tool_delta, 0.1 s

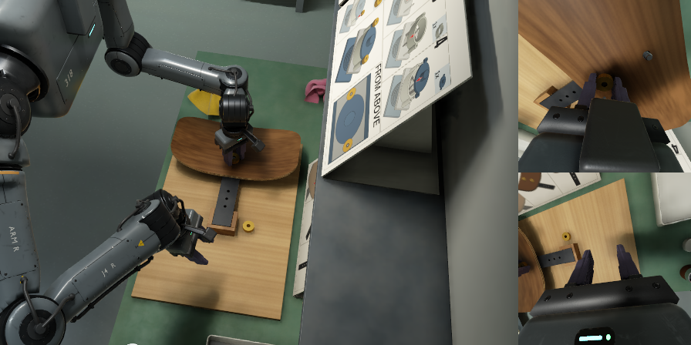R -76 1162 583, 41 91 5, -20 14 -97, 44. L -13 1263 925, 0 100 0, 80 0 60, 31. Base. Camera 1349, 4 82 57, 100 -5 0

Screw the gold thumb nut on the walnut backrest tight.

R500500500500500500500 L501501500500500500515 B500500500
